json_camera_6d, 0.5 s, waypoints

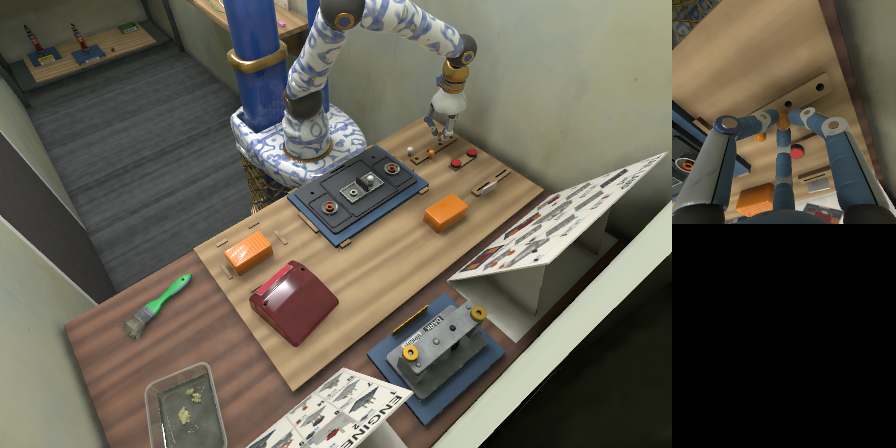R 309 -266 1148, 2 62 79, 92 29 -25, 13, tips 0 -15 146, 12 7 146, -13 7 146. Base. Camera 1574, -2 -62 -79
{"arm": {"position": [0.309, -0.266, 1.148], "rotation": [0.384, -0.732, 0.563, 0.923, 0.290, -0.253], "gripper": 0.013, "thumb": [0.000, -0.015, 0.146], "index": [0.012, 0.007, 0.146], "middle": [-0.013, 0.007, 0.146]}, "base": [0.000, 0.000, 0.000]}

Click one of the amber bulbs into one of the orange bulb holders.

{"arm": {"position": [0.217, -0.223, 1.083], "rotation": [0.639, -0.614, 0.463, 0.769, 0.495, -0.405], "gripper": 0.000, "thumb": [0.000, -0.007, 0.142], "index": [0.002, 0.000, 0.140], "middle": [-0.002, 0.001, 0.141]}, "base": [0.000, 0.001, 0.000]}
